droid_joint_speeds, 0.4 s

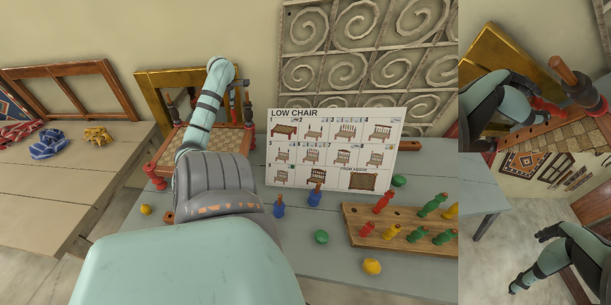R joints 65 -13 31 113 47 -164 51, 534 -212 334, -1 0 -100, 100 0 -1, 81, tips 13 -10 103, 18 89 104, 3 90 105. L joints -15 49 72 93 66 -114 64, 143 778 243, 2 0 -100, -15 -99 0, 31, tips 13 -17 105, 21 -60 106, 5 -60 105. Torso joints 232. Base. Head 81 43. Camera 76 85 641, 2 72 -69, 98 -15 -14

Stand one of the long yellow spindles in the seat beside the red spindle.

[0.00, 0.00, 0.00, 0.00, 0.00, 0.00, 0.00, 0.00, 0.000, 0.000, 0.000, 0.000, 0.000, 0.000, 0.000, 0.000, 0.000, -0.04, 0.41, 0.21, 0.04, 0.67, -0.62, 0.25, 0.61, -0.003, -0.002, 0.000, -0.002, 0.000, 0.000, 0.000, 0.000, 0.000, 0.000, 0.000, 0.000, 0.000, 0.00, 0.00]
